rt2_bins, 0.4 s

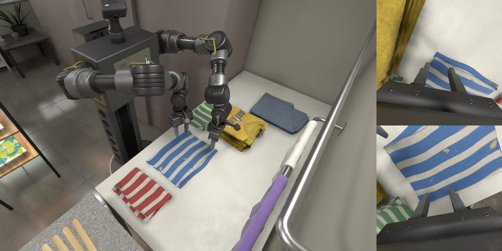R 418 -1 894, 12 -7 -99, -34 -94 2, 46. L 581 51 884, 0 -4 -100, 19 -98 4, 45. Base. Camera 821 -550 1649, -39 58 -72, 81 59 4

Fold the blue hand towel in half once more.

0 122 166 109 122 127 169 147 122 129 113 127 128 86 150 128 128 128
